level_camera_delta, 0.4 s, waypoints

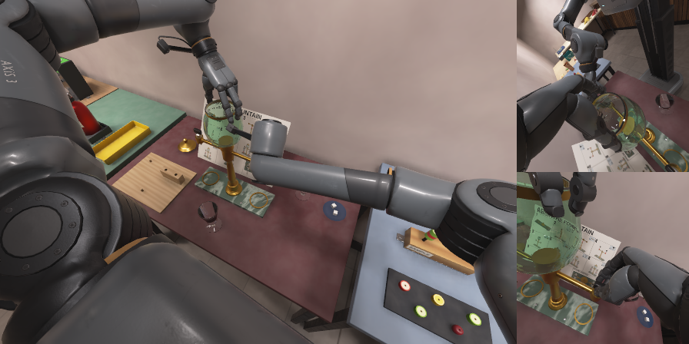R 1 476 459, -28 95 14, 45 1 89, 6, tips 17 34 124, 24 56 125, 6 57 125, -14 43 56. L -107 347 518, -1 100 0, -70 -1 71, 96, tips 17 10 123, 29 -104 124, 6 -105 124, -13 -41 66. Camera 781, 0 78 63, 100 0 0

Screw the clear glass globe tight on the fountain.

R500499499500500500494t504525490i499485494m500489495r500499500 L498500501500401499500t500500500i500501501m500500500r500500500
